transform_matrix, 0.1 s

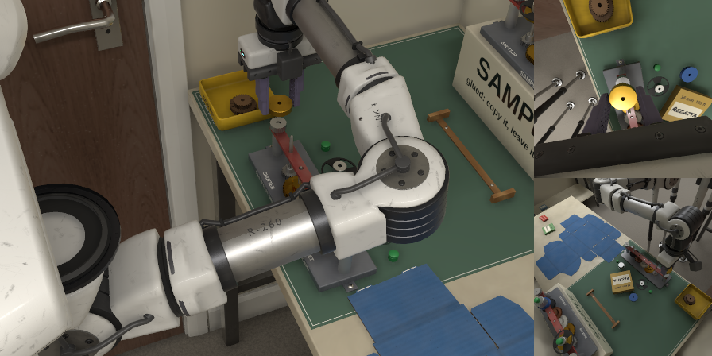R 613 310 128, 1 0 -100, 100 -2 1, 39. Base. Camera 246 -487 908, 27 62 -74, 92 -39 1
matrix: 0.022 1.000 0.010 0.613 1.000 -0.022 -0.002 0.310 -0.001 0.010 -1.000 0.128; gripper: 0.039
base: 0.000 0.000 0.000

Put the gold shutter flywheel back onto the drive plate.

matrix: 0.022 1.000 0.007 0.613 1.000 -0.022 -0.005 0.276 -0.005 0.007 -1.000 0.131; gripper: 0.029
